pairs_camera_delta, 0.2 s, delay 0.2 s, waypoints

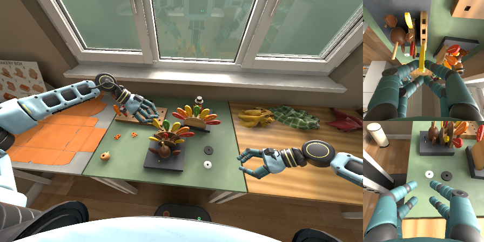R 255 179 498, -72 36 59, 11 -79 61, 23, tips 19 -20 131, 19 20 131, -19 20 131, -19 -20 131. L -129 -19 558, 67 51 54, 9 -78 62, 3, tips 19 7 130, 19 -13 130, -19 -5 131, -19 6 131. Base. Camera 634, 0 -63 -78

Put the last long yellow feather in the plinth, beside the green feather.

R: position x=+1 y=+0 z=+0 rotation rx=-0.1 ry=-0.1 rz=-0.1 grip=+1 thumb thumb_x=+0 thumb_y=+0 thumb_z=+0 index index_x=+0 index_y=+2 index_z=+0 middle middle_x=+0 middle_y=+0 middle_z=+0 ring ring_x=+0 ring_y=+0 ring_z=+0 | L: position x=+3 y=+4 z=+4 grip=-3 thumb thumb_x=+0 thumb_y=-12 thumb_z=-6 index index_x=+0 index_y=+20 index_z=-10 middle middle_x=+0 middle_y=+22 middle_z=-13 ring ring_x=+0 ring_y=-22 ring_z=-13 | base forward=+0 left=+0 turn_left=+0.0
